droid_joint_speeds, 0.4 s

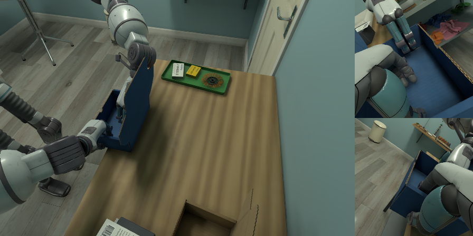R joints 68 50 -67 101 103 -52 -61, 603 -104 829, 0 20 -98, -2 98 20, 4, tips 22 47 152, 29 70 153, 6 71 153. L joints 84 40 -84 92 102 -56 -51, 644 54 823, -10 -2 -100, 3 100 -2, 58, tips 22 -20 153, 30 -98 154, 6 -97 153. Torso joints 496. Base. Camera 972 -471 1529, -14 61 -78, 97 23 0

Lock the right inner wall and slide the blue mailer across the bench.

[-0.07, 0.02, 0.08, -0.02, 0.15, 0.02, -0.16, 1.00, 0.000, 0.000, 0.000, 0.000, 0.000, 0.000, 0.000, 0.000, 0.000, 0.00, 0.00, 0.00, 0.00, 0.00, 0.00, 0.00, 0.51, 0.000, 0.000, 0.000, 0.000, 0.000, 0.000, 0.000, 0.000, 0.000, 0.000, 0.000, 0.000, 0.000]
